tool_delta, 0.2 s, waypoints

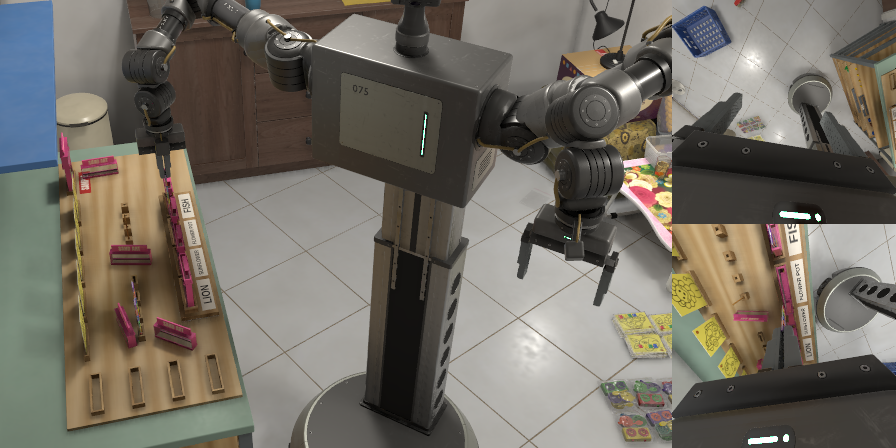R -394 1187 1678, 0 100 0, 96 0 28, 3. L 364 867 948, 0 100 0, -87 0 49, 110. Base. Camera 1439, 1 62 78, 100 -2 0

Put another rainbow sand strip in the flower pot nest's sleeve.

R500508503500500500497 L500500500 B500500500
